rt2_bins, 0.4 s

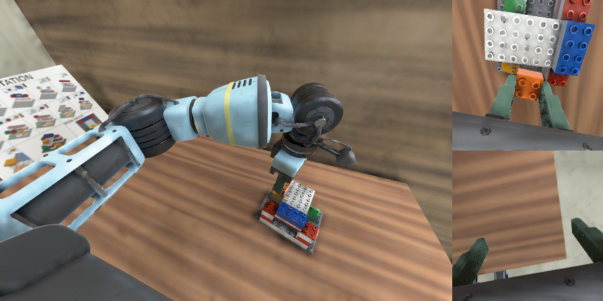R 362 -350 201, 1 -1 -100, 0 -100 1, 110. L 505 -15 117, -1 1 -100, -94 33 2, 30. Base. Head 21 42. Camera 223 30 454, 69 27 -67, 36 -93 0

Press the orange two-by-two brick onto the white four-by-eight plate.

0 128 128 128 128 128 128 0 141 92 130 127 127 144 254 128 128 128 128 128
